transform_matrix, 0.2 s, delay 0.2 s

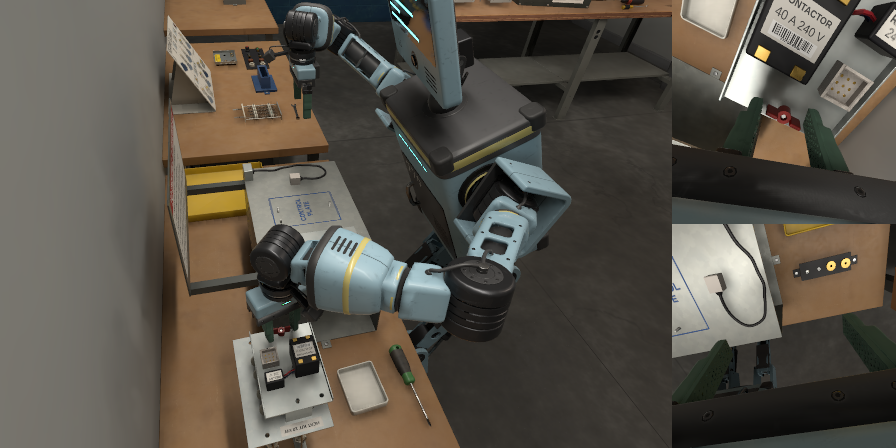R 364 -301 1142, -1 1 -100, 0 -100 -1, 110. L 540 321 996, -1 0 -100, 96 29 -1, 42. Base. Camera 618 822 1715, -24 -71 -66, -96 27 6
right matrix: 1.000 0.003 -0.013 0.364 0.003 -1.000 0.005 -0.301 -0.013 -0.005 -1.000 1.142; gripper: 0.110
left matrix: -0.286 0.958 -0.007 0.540 0.958 0.286 0.003 0.321 0.005 -0.006 -1.000 0.996; gripper: 0.042
base: 0.000 0.000 0.000

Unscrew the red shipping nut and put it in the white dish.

right matrix: 1.000 0.002 -0.014 0.364 0.003 -1.000 0.005 -0.301 -0.014 -0.005 -1.000 1.142
left matrix: 0.627 0.779 0.000 0.540 0.779 -0.627 0.001 0.321 0.001 0.000 -1.000 0.996
